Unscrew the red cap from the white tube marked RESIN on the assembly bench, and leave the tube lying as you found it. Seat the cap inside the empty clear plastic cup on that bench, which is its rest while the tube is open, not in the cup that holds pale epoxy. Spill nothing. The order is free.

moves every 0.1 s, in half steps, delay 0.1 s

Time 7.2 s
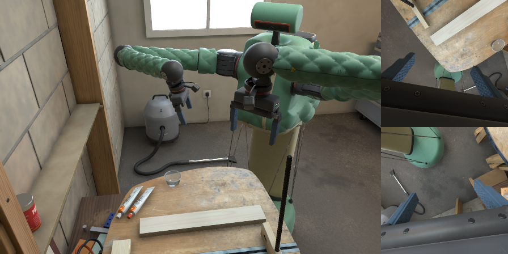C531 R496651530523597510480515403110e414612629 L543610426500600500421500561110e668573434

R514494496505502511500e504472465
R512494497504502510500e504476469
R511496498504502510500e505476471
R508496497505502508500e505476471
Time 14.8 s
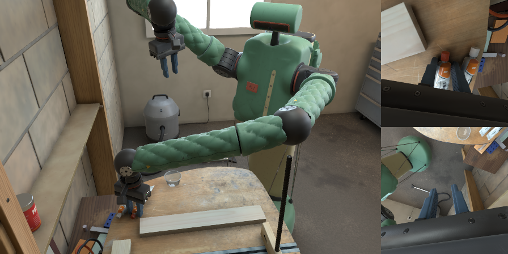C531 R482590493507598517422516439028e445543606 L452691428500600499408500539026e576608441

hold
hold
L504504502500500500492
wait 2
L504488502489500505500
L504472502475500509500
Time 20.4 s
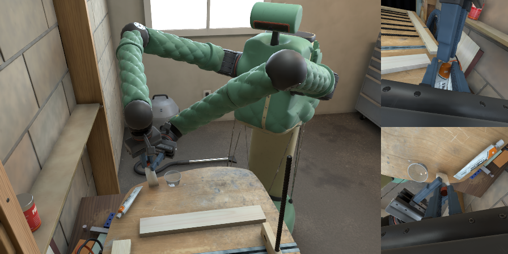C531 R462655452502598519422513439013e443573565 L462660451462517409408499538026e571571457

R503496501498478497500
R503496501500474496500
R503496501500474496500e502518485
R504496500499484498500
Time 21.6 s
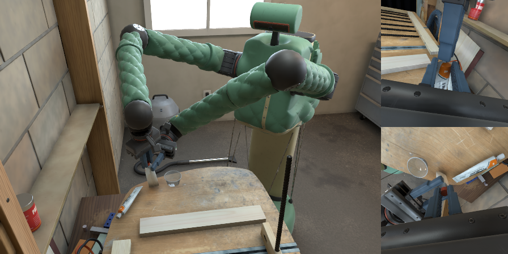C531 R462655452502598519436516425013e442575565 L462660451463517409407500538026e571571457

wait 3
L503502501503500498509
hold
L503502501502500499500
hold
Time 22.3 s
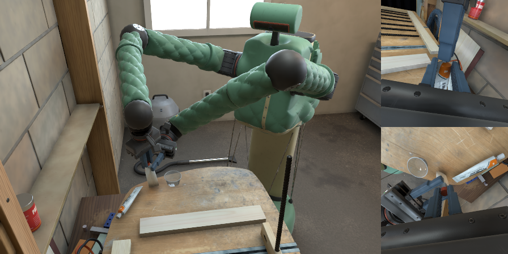C531 R462655452502598519436516425013e442574565 L462660451463518409408500538027e571571457

hold
hold
hold
R503496501498464494500
R503496501499426487500e491536487
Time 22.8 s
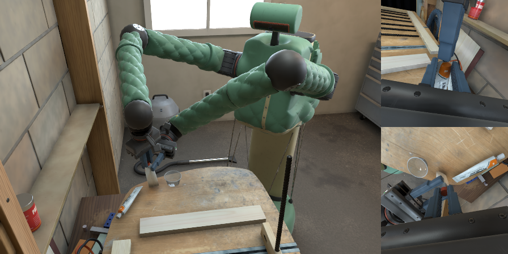C531 R462655452502598519445517418013e442576565 L462660451463518409408500538027e571571457

R503496501498406482500
R503498501498398482500e490544488
R503498501497394481500
R504498500497394481500e492542488
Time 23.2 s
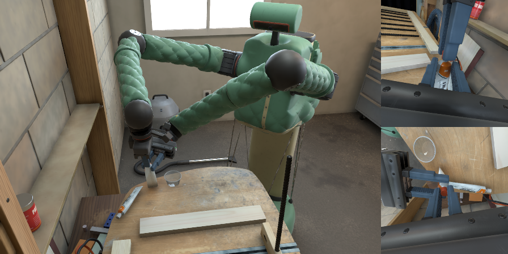C531 R462655452502598519518518403013e438583566 L462660451463518409408500538027e571571457

R502498499497390481500
R503498501497392481500e494540487
R503498501497394481500
R503498501497392481500e496538486
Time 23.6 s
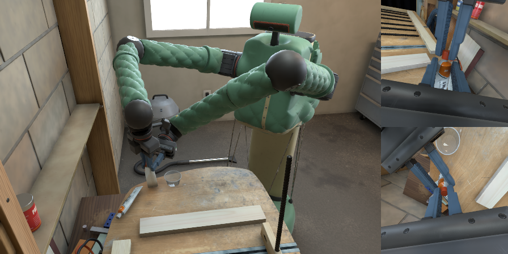C531 R462655452502598518586508449013e436589566 L462660451463518409408500538027e571571457

R503498501497394481500
R503498501497392481500e498536485
R503498501498390482500
R503498501498390482500e500532486
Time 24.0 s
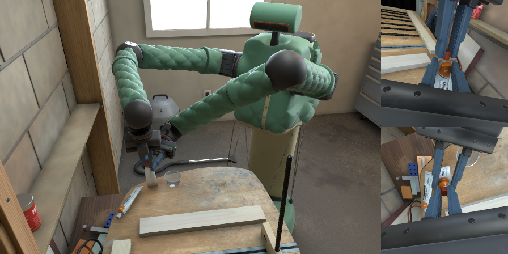C531 R462655452502598518596493528013e434595566 L461660451463518409408500538027e571571457

R503498501500394481500
R501498502497392481500e500532486
R501498502497392481500
R501498502497390481500e503524486
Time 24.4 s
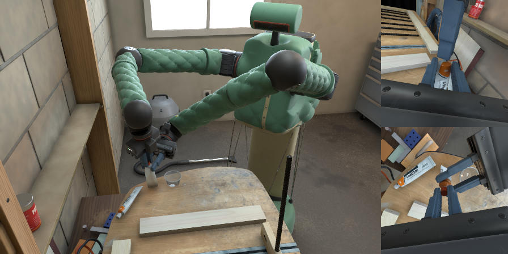C531 R462655452503598519544482588013e433600566 L461660451462518409408500538027e571571457

R503498501498392482500
R502498499495392482500
R502498499495392482500e501530487
R501498502497392481500e504518488
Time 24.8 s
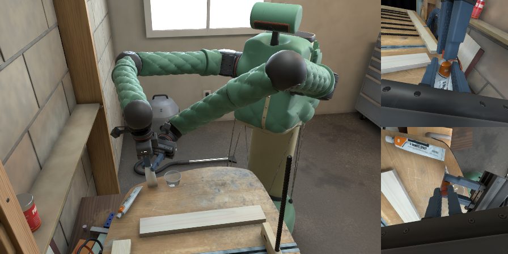C531 R462655452503598519462483591013e433604565 L461660451463518409408500538027e571571457

R501498502497394481500
R503498501497394481500e502528489
R503498501498402482500
R503498501498418485510e504518488
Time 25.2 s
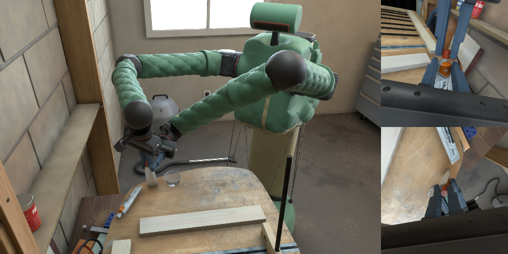C531 R462655452502598519408495538013e433607565 L461660451463518409408500538027e571571457

R503498501499450491508
R501498502499484498500
hold
R503496501498508501500
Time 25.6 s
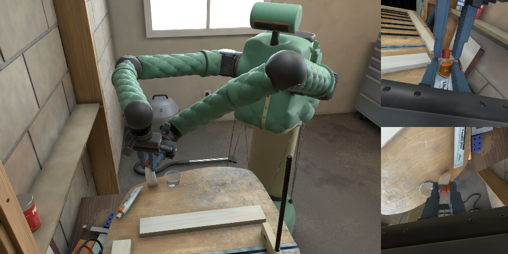C531 R462655452502598519401499515021e432607565 L462660451463518409407500538027e571571457

R504496500500538507500
R504496500501572513500e509496487
R504496500502594518500
R503496501503602519500 L503498501
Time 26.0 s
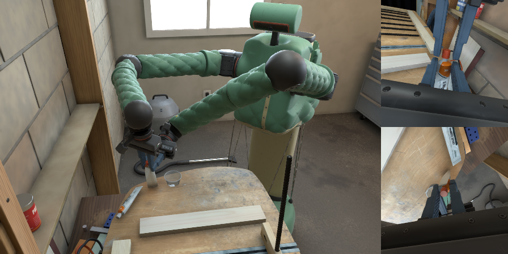C531 R462655452502598519420491559021e433605565 L462660451463518409407500538027e571571457

R504498502503606519500e507496488
R503498501501608521500
R503496501502608522500e510486489
R503498501502610522500
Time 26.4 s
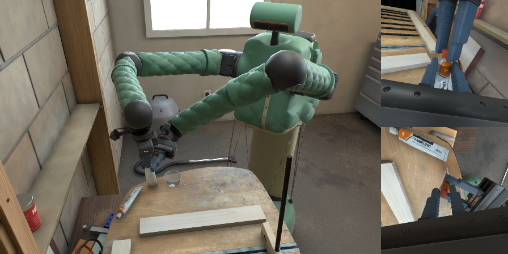C531 R462655452502598519490482598021e433602565 L461660451463518409407500538027e571571457

R504496500501606521500e508492490
R503498501502606518500
R503496501501608521500e510488489
R503498501501608521500
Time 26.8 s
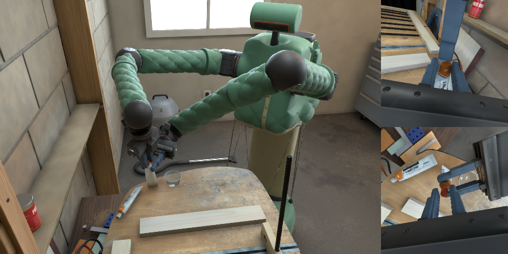C531 R462655452502598518568485572021e434598566 L461660451463518409407500538027e571571457

R504494500503606519500e512488485
R503496501503608519500
R503496501501606521500e511484488
R504498502501606521500
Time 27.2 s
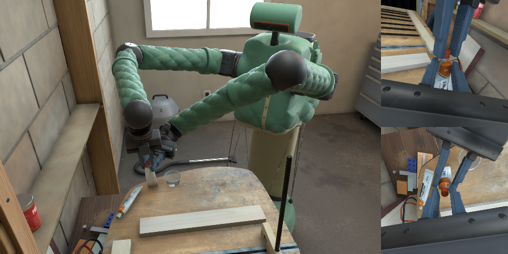C531 R462656452502598518600498500021e435592566 L462660451463518409407500538027e571571457

R503496501501608521500e512486485
R503498501503606519500
R504496500501608521500e515484483
R504498500501606521500
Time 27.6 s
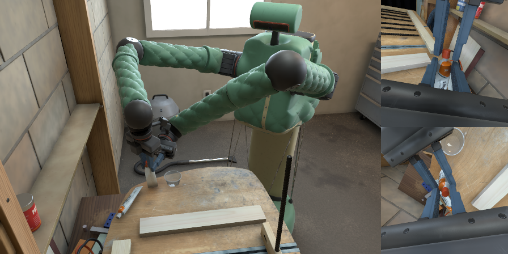C531 R462655452502598518567512427021e437587566 L461660451463518409407500538027e571571457

R503496501501606521500e516482485
R501496502501608521500
R504496502502600518500e515486483
R503498501501584516500
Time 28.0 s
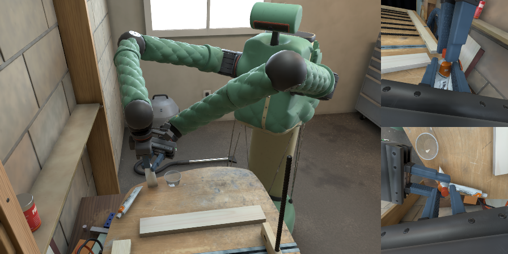C531 R462655452502598518493519402021e439580565 L462660451463518409407500538027e571571457

R503496501501550509500
hold
hold
R503498501498500501479
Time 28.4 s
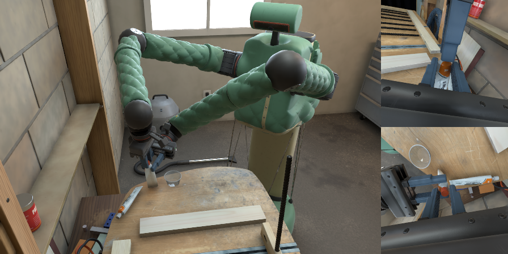C531 R462655452502598519471518406021e440579565 L462660451463518409407500538027e571571457

hold
hold
hold
R504496500500494500500
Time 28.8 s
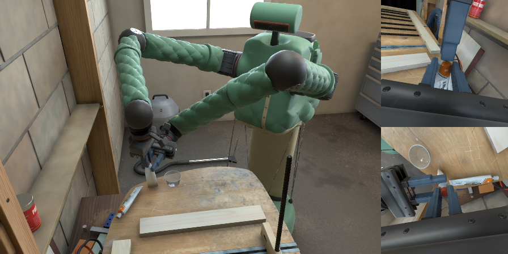C531 R462655452502598518470518406013e440579566 L462660451463518409408500538027e571571457

R504496500500462493500e502520485
R503496501499428487500
R503496501498408482500e492540488
R503496501498398482500
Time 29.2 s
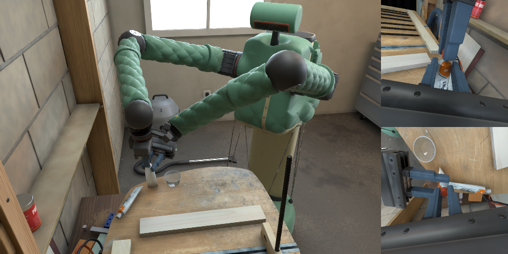C531 R462655452502598519518518403013e439582566 L462660451463518409407500538027e571571457

R503496501497392481500e492542488
R503498501497392481500
R503498501497392481500e494540487
R503498501499392479500
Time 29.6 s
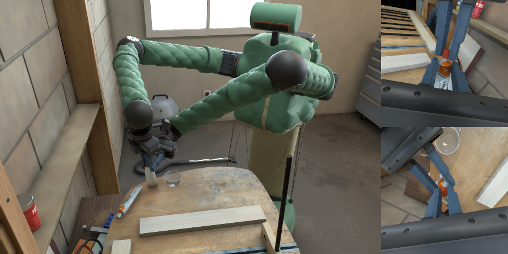C531 R462655452502598518584508447013e436589566 L461660451463518409408500538027e571571457

R503498501499392479500e498538485
R503498501497390481500
R503498501497394481500e500530486
R503498501498394482500
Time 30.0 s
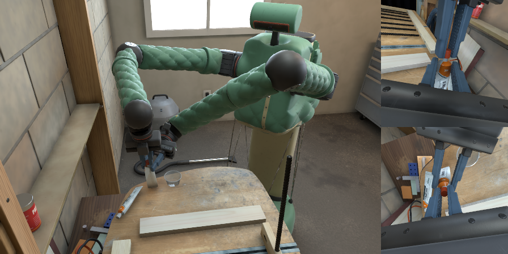C531 R462655452503598518596492526013e435594566 L461660451463518409408500538027e571571457

R503498501498392482500
R501498502497392481500e500532486
R501498502497394481500
R501498502498394482500e503526486
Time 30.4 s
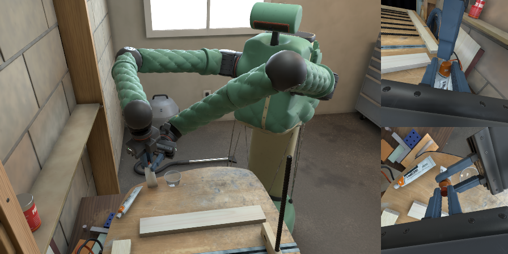C531 R463655452503598519544482588013e433600565 L461660451463518409408500538027e571571457

R501498502498394482500
R500498500495392482500e501526487
R500498500495392482500
R501498502497392481500e503526486
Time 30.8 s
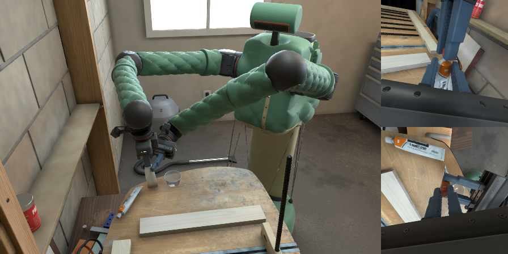C531 R462655452503598519464483592013e433603565 L461660451462518409408500538027e571571457

R503498501497392481500
R503498501497392481500e504522488
R503498501498402482500
R502496499498416485500
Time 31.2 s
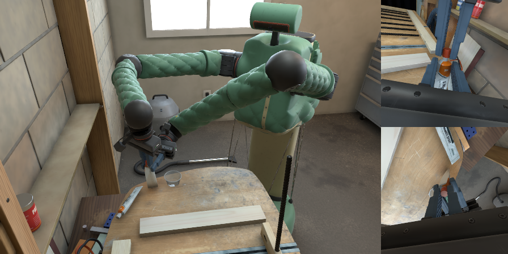C531 R462655452502598519408495538013e433607565 L461660451463518409408500538027e571571457

R501484497499450491500
R502472496e511494484
R503476498500496500500e511490484
R504488500
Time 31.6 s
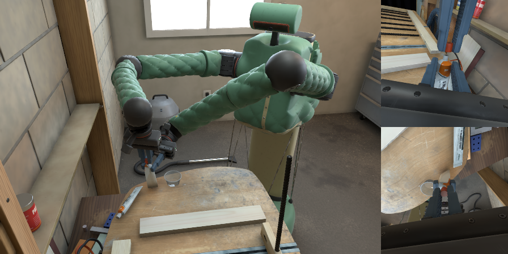C531 R462651451502598519401499516013e433605564 L462660451463518409407500538027e571571457

hold
hold
R495480503497502499500
R482462509496502500500 L502496499502500499500
R464462525494500502500 L497496488515500493500e510508489
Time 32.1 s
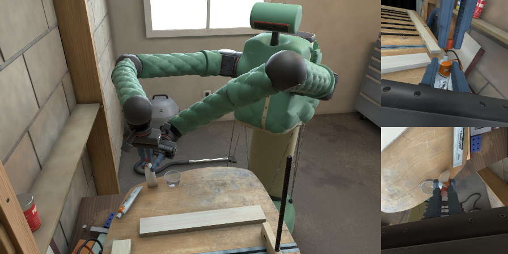C531 R461649451502598518401499516013e432604566 L461660451463519409408500538027e571571457

R446472539491500501500 L493494474527500490500e527506478
R436478548488500500500 L491498468533500488500e533514470
R430480554489500502500 L488506467535500487500e530522469
R430482554491500501500 L488512467535502487500e522528472
